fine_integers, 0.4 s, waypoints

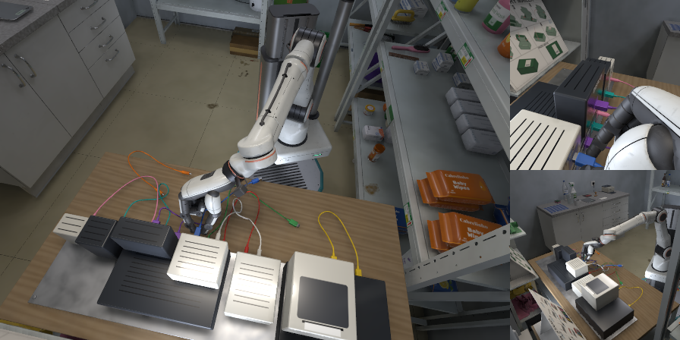R 560 -491 116, 45 -20 -87, -42 -91 0, 1, tips 22 49 176, 23 81 178, 9 62 98, -14 58 87, -30 57 78. Base. Camera 854 -434 810, -54 18 -82, 24 97 5
56012,-49058,11551,28742,-6313,7544,115,2152,4922,17609,2297,8087,17809,924,6248,9790,-1400,5752,8658,-2985,5695,7820,0,0,0

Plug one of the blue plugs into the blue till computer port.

55808,-48974,11548,28753,-6302,7550,0,2314,6344,17158,2516,6494,17200,918,6260,9143,-1391,5914,8029,-3044,5877,7336,0,-10,1
